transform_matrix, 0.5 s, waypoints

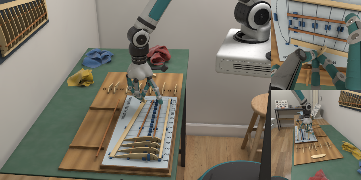R 441 314 90, 0 0 -100, 56 83 0, 2, tips 0 -8 146, 90 -29 145, 6 7 148, -6 7 147, -94 -31 144. Base. Camera -86 1622 840, 34 -82 -46, -93 -36 -5
matrix: -0.826 0.563 0.005 0.441 0.563 0.826 -0.003 0.314 -0.006 0.000 -1.000 0.090; gripper: 0.002; thumb: 0.000 -0.008 0.146; index: 0.090 -0.029 0.145; middle: 0.006 0.007 0.148; ring: -0.006 0.007 0.147; little: -0.094 -0.031 0.144
base: 0.000 0.000 0.000

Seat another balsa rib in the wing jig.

matrix: -0.972 0.235 0.001 0.388 0.235 0.972 0.003 0.396 -0.001 0.003 -1.000 0.090; gripper: 0.000; thumb: 0.000 0.000 0.142; index: 0.089 -0.029 0.145; middle: -0.001 -0.001 0.142; ring: 0.000 0.000 0.142; little: -0.096 -0.031 0.142
base: -0.001 0.000 0.000
